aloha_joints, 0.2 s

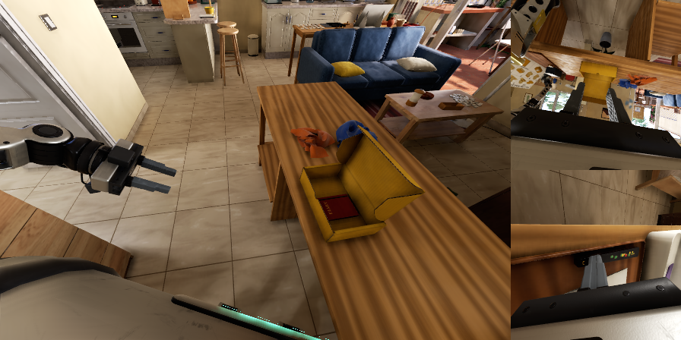R joints -13 83 -54 38 101 -47 14, 13 -808 834, -46 -35 -82, -65 -49 58, 0. L joints 42 105 -72 122 155 -46 79, 301 282 1020, 22 -80 -55, 97 26 0, 40. Torso joints 479. Base. Head 14 50. Camera 115 19 1348, 63 15 -76, 24 -97 0
[0.741, 1.834, -1.249, 2.123, 2.704, -0.809, 1.384, 0.36, -0.219, 1.453, -0.946, 0.670, 1.758, -0.821, 0.236, 0.00, 0.479, 0.000, 0.000, 0.000, 0.242, 0.870]

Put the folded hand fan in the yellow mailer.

[0.741, 1.835, -1.246, 2.126, 2.702, -0.808, 1.388, 0.36, -0.215, 1.443, -0.940, 0.656, 1.767, -0.821, 0.218, 0.00, 0.479, 0.000, 0.000, 0.000, 0.240, 0.869]
